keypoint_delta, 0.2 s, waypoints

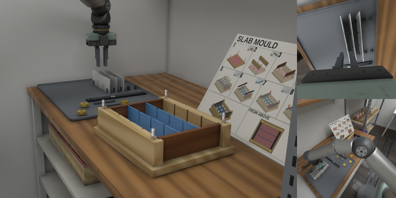R -182 286 1447, 0 100 0, 92 0 39, 18. Base. Camera 400, 0 29 96, 100 -2 0

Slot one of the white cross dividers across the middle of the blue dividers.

R494511516501500499499500505 B500500500
